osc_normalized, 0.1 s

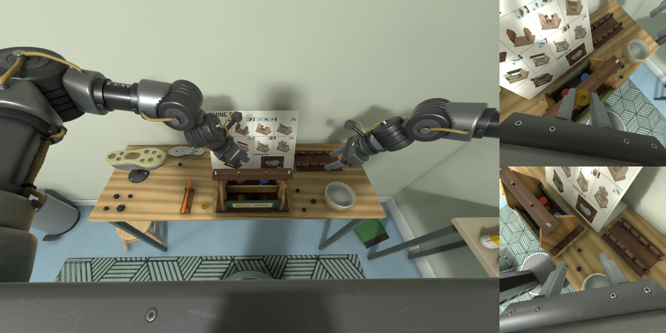R 535 -308 1045, 25 43 -87, 87 -50 0, 62. L 521 19 1090, 32 -42 -85, -79 -61 0, 27. Base. Camera 124 -1 1563, 60 -1 -80, -1 -100 0

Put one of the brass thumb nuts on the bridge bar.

[0.000, 0.000, 0.000, 0.000, 0.000, 0.000, -0.12, 0.007, -0.118, -0.011, 0.003, 0.001, -0.112, 0.98, 0.000, 0.000, 0.000]
